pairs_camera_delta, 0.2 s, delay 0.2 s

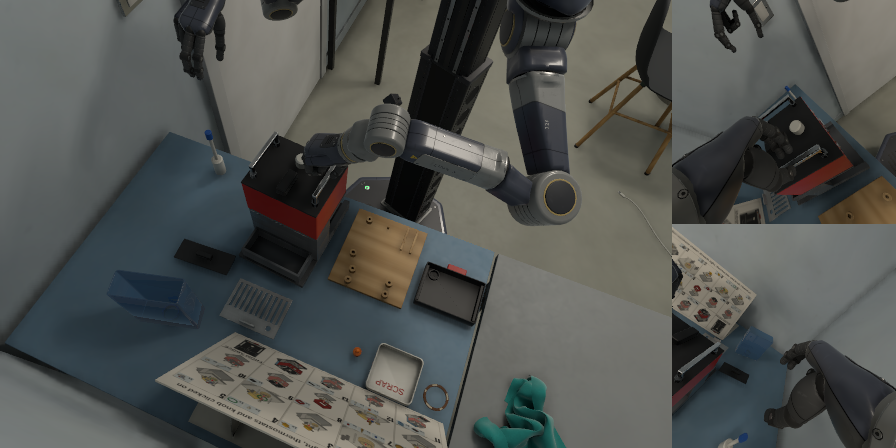R -264 -331 908, -14 67 73, -38 65 -66, 70, tips 15 4 124, 24 89 125, 7 89 125, -10 40 66, -21 39 59. L -19 -112 924, -4 47 88, 89 42 -18, 16, tips 15 -31 125, 23 -63 125, 6 -62 125, -10 -41 64, -21 -39 57. Base. Camera 1068, 4 -48 -88

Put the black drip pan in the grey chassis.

R: position x=+0 y=+0 z=+0 grip=+1 thumb thumb_x=+0 thumb_y=+0 thumb_z=+0 index index_x=+0 index_y=+0 index_z=+0 ring ring_x=+0 ring_y=+0 ring_z=+0 little little_x=+0 little_y=+0 little_z=+0 | L: position x=+0 y=-4 z=-7 rotation rx=+0.0 ry=+0.1 rz=+0.0 thumb thumb_x=+0 thumb_y=+0 thumb_z=+0 index index_x=+0 index_y=+0 index_z=+0 middle middle_x=+0 middle_y=-1 middle_z=+0 ring ring_x=+0 ring_y=+1 ring_z=+1 little little_x=+1 little_y=+0 little_z=+1 | base forward=+0 left=+0 turn_left=+0.0
